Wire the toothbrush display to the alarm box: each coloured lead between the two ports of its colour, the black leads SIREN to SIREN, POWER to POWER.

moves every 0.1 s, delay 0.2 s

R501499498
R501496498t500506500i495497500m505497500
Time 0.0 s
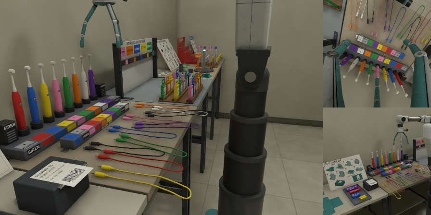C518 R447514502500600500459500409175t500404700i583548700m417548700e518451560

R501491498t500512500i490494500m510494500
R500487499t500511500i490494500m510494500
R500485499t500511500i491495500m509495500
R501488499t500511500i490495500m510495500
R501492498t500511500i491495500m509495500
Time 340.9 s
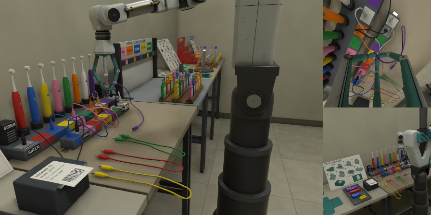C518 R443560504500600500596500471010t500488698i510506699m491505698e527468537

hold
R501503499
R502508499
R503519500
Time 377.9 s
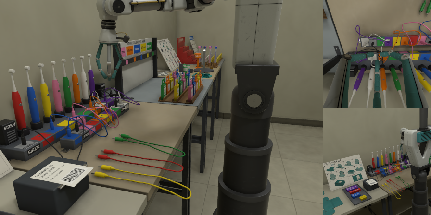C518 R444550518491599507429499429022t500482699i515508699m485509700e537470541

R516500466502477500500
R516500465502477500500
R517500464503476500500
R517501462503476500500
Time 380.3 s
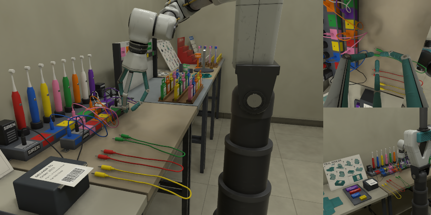C518 R471568456477597513578526443022t500482699i515508699m485509700e518481531

R504509491503489500500
hold
hold
hold
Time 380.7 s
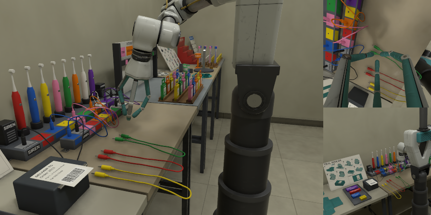C518 R472571454476596513584528453022t500482699i515508699m485509700e515483529

hold
R501502499501500502500
R500505500502500504500
R500512501504499508500
R498518503506499511500
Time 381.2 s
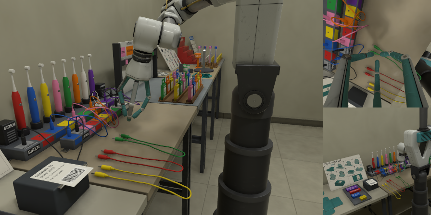C518 R472572454473595514583530454022t500482699i515508699m485509700e516484529

R498525503508499515500
R498528504509499517500
R498528503509498517500e507536490
R498525503508498515500e513537492
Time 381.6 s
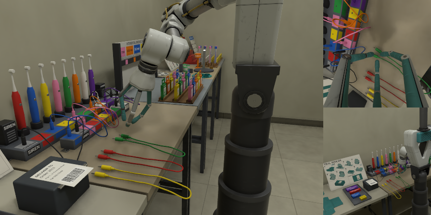C518 R470581456458588523577548459022t500482699i515508699m485509700e516493526

R498521502506499512500e514532494
R499517502504499508500e515525496
R498513501e514517498
R498511501501500502500e512512500
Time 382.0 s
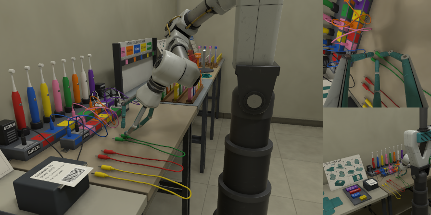C518 R468588458446580528571560463022t500482699i515508699m485509700e519505523

R499507502e510506502
R501504503
R502501503
R503500503
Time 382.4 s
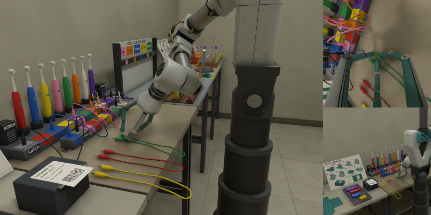C518 R468590459446579528570561464022t500482699i515508699m485509700e522508523

R502501501
R501502498
R500502497
hold
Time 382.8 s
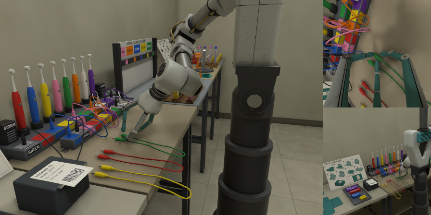C518 R468591460445579528570561464022t500482699i515508699m485509700e523508524

hold
Rt500503500i498500500m501499500
Rt500505500i496499500m503498500
Rt500505500
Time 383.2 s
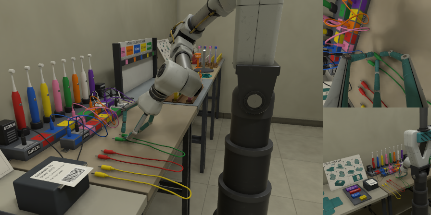C518 R468591459445579528570561464019t500483699i515507699m487507699e523508523

Rt500501500i499500500m501500500
Rt500504498i494498498m506497498
Ri494497498
Rt500504499i493497498m507497498
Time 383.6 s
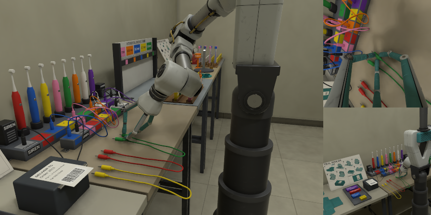C518 R468591459446579528570561464013t500488699i512506699m489506699e523508523

hold
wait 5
R500495499m507498498
R498489500i493499498
R492479502
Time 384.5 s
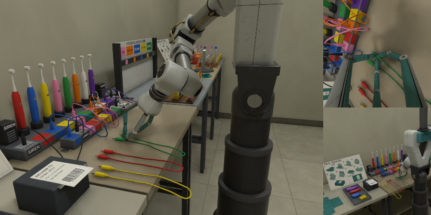C518 R468591459446579528570561464010t500491698i511505699m489505699e523508523

R485470504
R479462505
R475457507m507499498
R474455510
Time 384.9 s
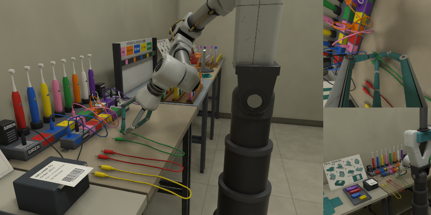C518 R465584460446579528570561464009t500491698i511506699m490505699e522504525

R475457515501499501500
R483469530501496501500e523465526
R492482547501493501500m508499498
R499492559501491502500
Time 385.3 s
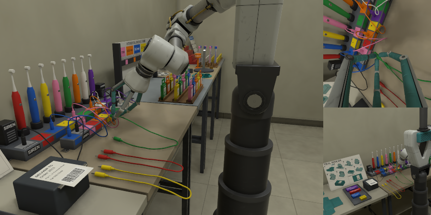C518 R456569465445579528570562464009t500491698i511506699m490505699e523494530

R503499563500491502500
R502505562500491502500
R499511556501492502500i492499498m508498497
R493522541501494502500
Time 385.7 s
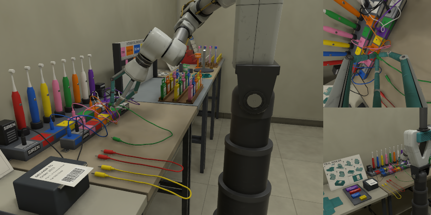C518 R455567484441578523572563472009t500491698i511506699m490505699e546483542

R488531524501496501500
R486530511t500499500
R489523504
R494512500
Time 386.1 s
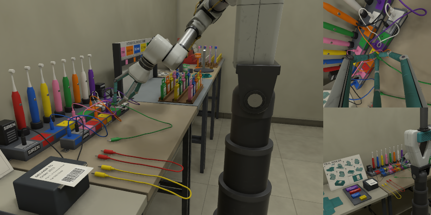C518 R452575498439577519573564477009t500491698i511506699m490505699e552483543

Rt500502500i494497498m506498498
Rm506497498
R501499499i493497498
Rt500502499m507497498
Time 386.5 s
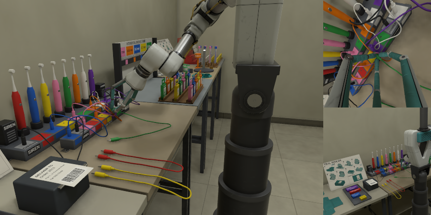C518 R449580499439577519573564478009t500491698i512505699m490505699e551484543

Rt500503499
hold
hold
R498501500t500501500
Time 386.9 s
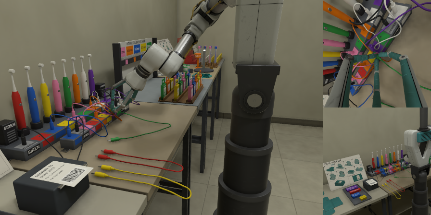C518 R449580499439577519573564478008t500492698i511505699m490504699e551484543

R496504500i494498498m506498498
R496506500m505499499
R498506499t500500501i495499499
R500504499t500498500i497500499m503500499e499500500
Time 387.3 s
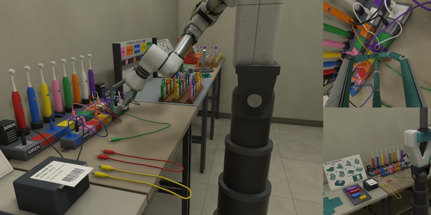C518 R448582499439577519573564478008t500492698i511505699m490504699e550485542

R501503499t500495501i500502500m499502500e500498501
R502503499t500493501i502503500m497504500
R502503499t500493501m497505500
R503504499501500505500t500495501i502503501m497504501
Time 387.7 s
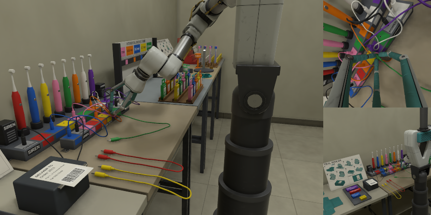C518 R448583499438577519573564478014t500488699i513506699m488505699e549485542

R503504498503500510500i501501500m498503500
R505505498504500514500t500498500m498503500
R504504498504500514500m498503501
R503503498503500510500
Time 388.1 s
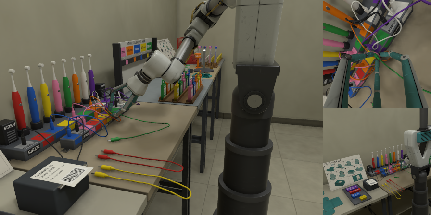C518 R449584499432570521567571479020t500482700i514508699m487508699e551488542

Rt500504499i496497499m503499499
Rt500509498i491495497m508495497
hold
hold
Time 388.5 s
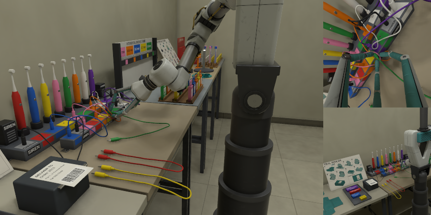C518 R449584499426563523560577481015t500483699i511507698m489506698e552492541

Rt500508498i494496498m504498499
R500499499
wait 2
R500499499
R501495499
R503491498
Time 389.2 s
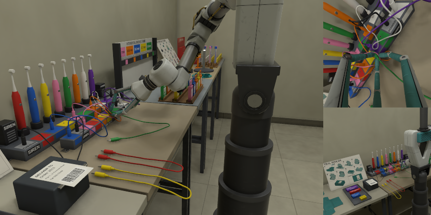C518 R449584499426563523560577481013t500484699i510507698m491505698e552491541

R512490495i494495498
R521490492t500505499m505497499
R526485491499500497500t500503499i495497498m504498499
R524476492498500493500
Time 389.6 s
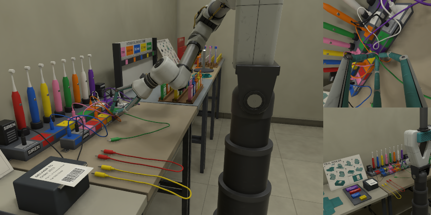C518 R452582498426564523561577481010t500488698i510506698m491505698e555490542

R514463495496500487500t500504499i495498498m505497498
R505454498495500483500t500505499i494497498m506496498
R498448499494500480500t500506498i492496497m508495497e502461507
R497448499494500479500t500506498i491495497m509495497
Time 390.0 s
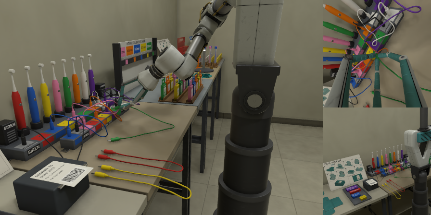C518 R459570497437575519572566478006t500490698i508504698m492505698e560483544

R495453502494500478500t500507498i490494497m510494496
R493462506493500477500t500508497i489494496m512493495
R488477514493500477500i488494495
R482492521493500478500t500508497
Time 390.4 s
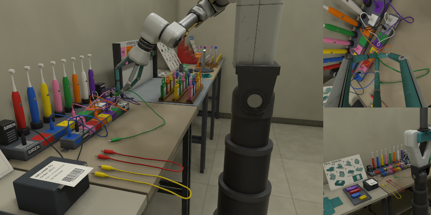C518 R458557498455588514584547474005t500491698i507504698m492505698e556471546

R477503527493501478500
R475508529493501478500m513493495
R475509528494501479500
R478509525495500482500
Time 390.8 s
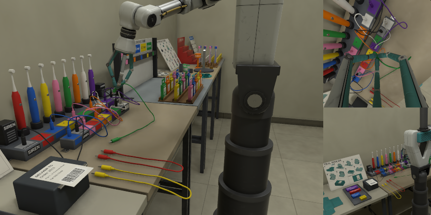C518 R452557506480598506593521471005t500491697i507504698m492505698e545465544

R484506519496500486500
R490504512497500491500e478496492
R496501506
hold
